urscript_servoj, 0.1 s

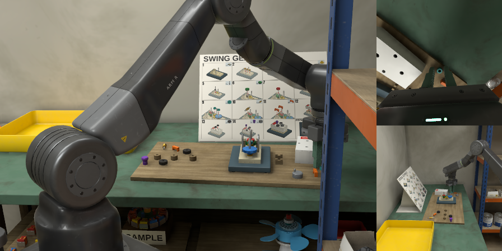R joints 11 60 56 0 63 7, 687 -187 26, 0 0 -100, -31 -95 0, 24. Torso joints 440. Base. Camera -322 -582 467, 73 61 -30, 63 -77 -4
servoj([0.1899, 1.0542, 0.9800, 0.0009, 1.1048, 0.1207])
rq_move(200)
set_torso([0.440])
set_base([0.000, 0.000, 0.0000])

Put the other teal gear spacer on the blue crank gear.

servoj([0.1899, 1.0548, 0.9785, 0.0012, 1.1066, 0.1205])
rq_move(255)
